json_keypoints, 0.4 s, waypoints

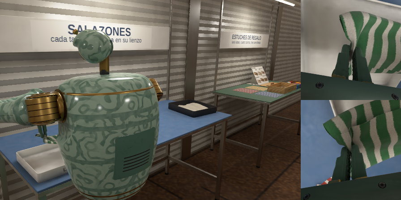R 483 -94 138, 0 10 -99, -2 99 10, 5. L 480 112 139, 0 -10 -99, 2 -99 10, 8. Base. Camera -808 518 643, 72 -65 -24, -66 -75 2
{"right": {"points": [482.7, -106.2, 257.6, 483.3, -106.0, 137.0, 482.9, -81.3, 139.6]}, "left": {"points": [479.8, 124.6, 258.0, 480.4, 98.7, 140.1, 479.9, 126.2, 137.3]}, "base": [0.0, 0.0, 0.000]}

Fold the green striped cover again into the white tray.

{"right": {"points": [483.5, -107.1, 257.3, 483.9, -104.5, 136.9, 483.5, -84.6, 139.0]}, "left": {"points": [480.4, 124.1, 257.8, 481.0, 99.3, 139.7, 480.5, 125.0, 137.1]}, "base": [-0.1, 9.1, 0.000]}
